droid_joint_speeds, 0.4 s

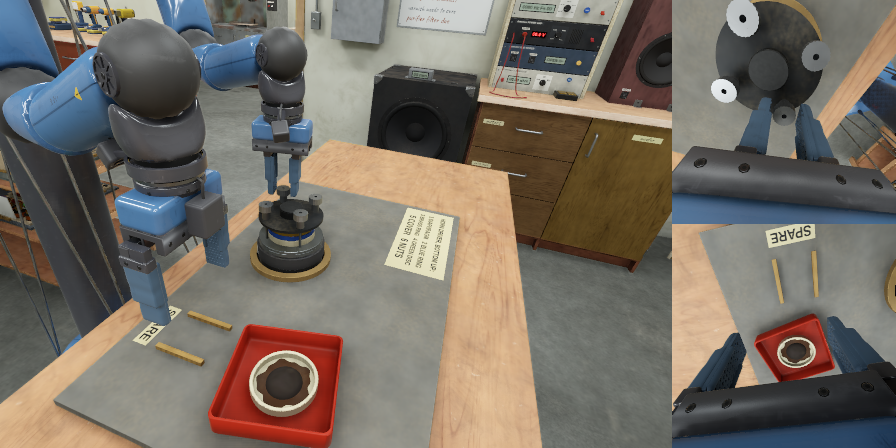R joints 25 10 103 0 -113 -16, 451 -386 1005, 0 0 -100, 15 99 0, 94. L joints -38 23 82 0 -104 133, 467 -89 988, 0 0 -100, -100 -9 0, 30. Torso joints 825. Base. Camera 655 -673 1287, -12 84 -52, 98 18 7

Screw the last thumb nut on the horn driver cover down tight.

[0.00, 0.00, 0.00, 0.00, 0.00, 0.00, 0.00, 0.00, 0.01, -0.02, 0.00, 0.00, 1.42, 1.00, 0.000, 0.000, 0.000, 0.000]
